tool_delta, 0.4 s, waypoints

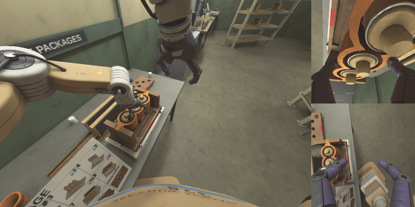R 76 187 292, 25 90 35, 81 -1 -58, 69, tips 0 -43 146, 0 42 147. L -123 475 400, -3 88 47, -100 0 -6, 96, tips 0 56 147, 0 -57 147. Base. Camera 688, 0 74 68, 100 0 0

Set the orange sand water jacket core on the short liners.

R500500500500500500501t500500500i500500500 L501500502500500500507t500505500i500495500
